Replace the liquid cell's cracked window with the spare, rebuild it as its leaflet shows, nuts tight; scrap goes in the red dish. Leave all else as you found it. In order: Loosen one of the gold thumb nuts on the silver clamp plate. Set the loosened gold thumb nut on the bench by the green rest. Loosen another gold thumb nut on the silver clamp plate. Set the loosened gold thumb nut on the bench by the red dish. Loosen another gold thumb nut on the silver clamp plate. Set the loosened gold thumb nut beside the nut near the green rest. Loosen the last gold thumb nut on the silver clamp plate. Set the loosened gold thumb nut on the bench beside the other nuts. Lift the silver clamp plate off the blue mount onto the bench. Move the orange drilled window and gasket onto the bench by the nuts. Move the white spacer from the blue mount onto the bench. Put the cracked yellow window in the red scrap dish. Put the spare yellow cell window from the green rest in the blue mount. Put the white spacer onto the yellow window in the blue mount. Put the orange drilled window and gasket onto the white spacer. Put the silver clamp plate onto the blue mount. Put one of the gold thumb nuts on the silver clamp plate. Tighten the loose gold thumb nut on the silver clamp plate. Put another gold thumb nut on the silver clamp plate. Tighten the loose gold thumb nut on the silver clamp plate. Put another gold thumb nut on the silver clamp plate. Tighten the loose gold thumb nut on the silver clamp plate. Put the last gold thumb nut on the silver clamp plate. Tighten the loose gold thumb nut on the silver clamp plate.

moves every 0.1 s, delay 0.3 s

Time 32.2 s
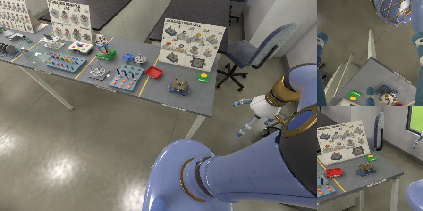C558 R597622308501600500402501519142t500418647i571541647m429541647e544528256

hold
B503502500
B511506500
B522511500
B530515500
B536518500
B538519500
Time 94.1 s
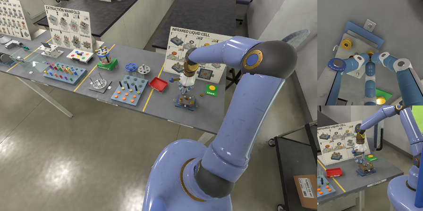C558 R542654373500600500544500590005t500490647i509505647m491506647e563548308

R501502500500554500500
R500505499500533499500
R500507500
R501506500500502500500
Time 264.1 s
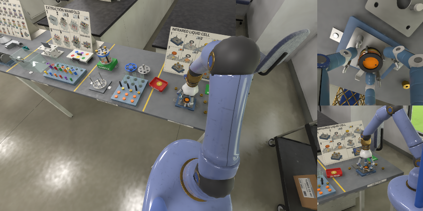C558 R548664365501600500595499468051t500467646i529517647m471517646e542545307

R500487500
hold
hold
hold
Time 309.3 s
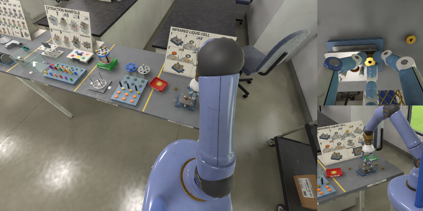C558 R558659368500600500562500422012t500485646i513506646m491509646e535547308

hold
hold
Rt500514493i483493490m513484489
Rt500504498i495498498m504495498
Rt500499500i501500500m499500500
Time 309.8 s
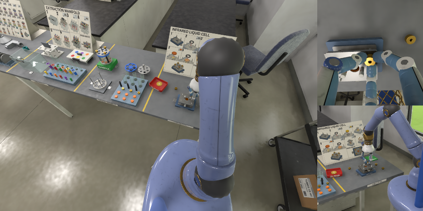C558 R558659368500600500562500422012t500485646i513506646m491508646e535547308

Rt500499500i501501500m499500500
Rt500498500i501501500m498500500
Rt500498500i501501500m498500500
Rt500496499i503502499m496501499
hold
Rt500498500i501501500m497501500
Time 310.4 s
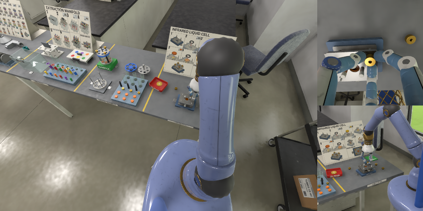C558 R558659368500600500562500422017t500483647i515507646m489510647e535546308

Ri500501501m497500501
R500499500i500501501m497500501
R501495501
R502491501i500501500m498500500
R501487501
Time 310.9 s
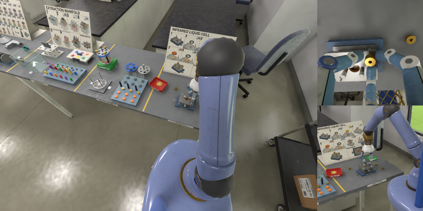C558 R558659368500600500562500422024t500479646i518509646m485511646e535547308

R500485501
R500490500
hold
hold
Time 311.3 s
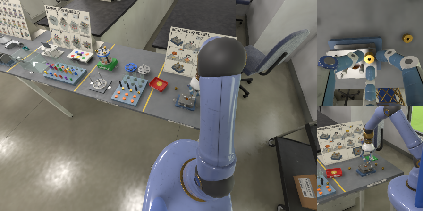C558 R558655368500600500562500422025t500479647i517510646m483511647e535545307

R501500500500497500500t500499500i501501500m499500500
R507497499500479500500
R515495498501459500500
R519497497501449500500
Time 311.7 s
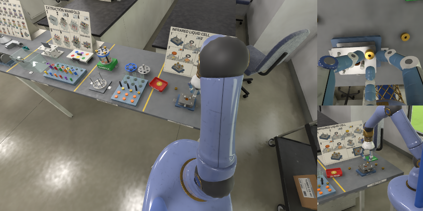C558 R558653368500600500562500422025t500479647i517510646m482511647e535544305

R520499496500446500500
R520500497500445501500
R520499497500445501500
R520499497500445500500
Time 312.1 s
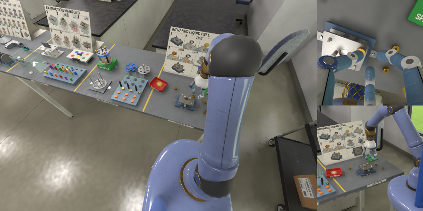C558 R564652368500600501593500463027t500479647i518511646m481511647e541543304

R520501497501445500500
R519507497501447500500
R518514497500451500500
R511521499500470500500
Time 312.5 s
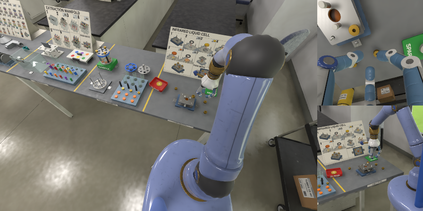C558 R572652366500600500589500545027t500479647i518511646m481511647e550543303

R504523500500490500500
R500515500500498500500
hold
R500500499
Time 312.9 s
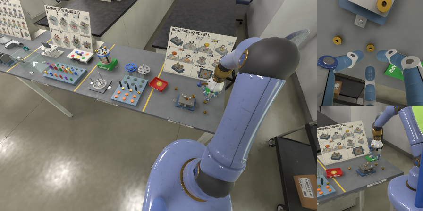C558 R579658365500600500542500591027t500479647i518511646m481511647e558545305

hold
R500501500
R500510501
R501519501
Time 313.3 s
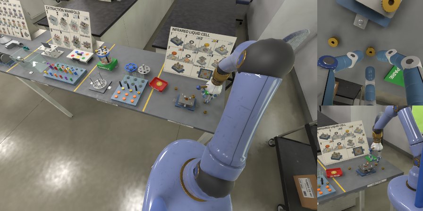C558 R580661365500600500540500592027t500479647i518511646m481511647e559546307

R501519501
R500513500
R500508499
R500505500
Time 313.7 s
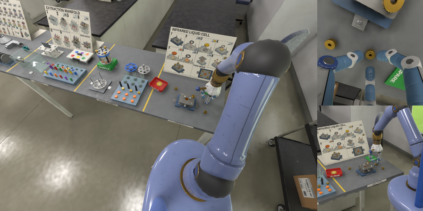C558 R580666365500600500540500592027t500479647i518511646m481511647e560548309

hold
R500501500
hold
hold
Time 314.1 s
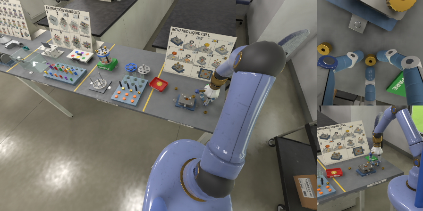C558 R580670365500600500540500592027t500479647i518511646m481511647e561550311

Rt500503500i498499500m502499500
Rt500505500i496498500m504498500
Rt500505500
Rt500505500i496497500m504497500
Rt500505500i496497500m504497500
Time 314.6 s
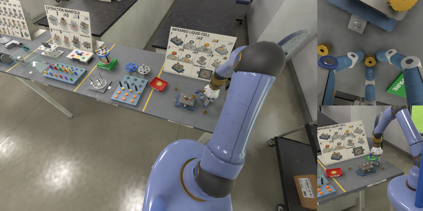C558 R580671365500600500540500592025t500480647i518511646m482510647e561551311

Rt500505500i496497500m504497500
Rt500501499i499499499m502499499
Rt500505497i494496496m507496496
R500500500t500509495i489493493m512493493
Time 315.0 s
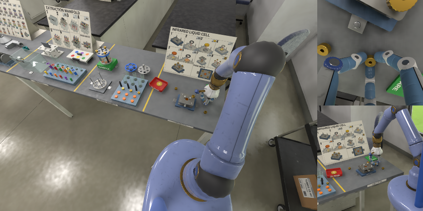C558 R580671365500600500540500592016t500485647i514508647m486508647e561551311

Rt500511494i486492492m514492492
Ri487493493
hold
hold
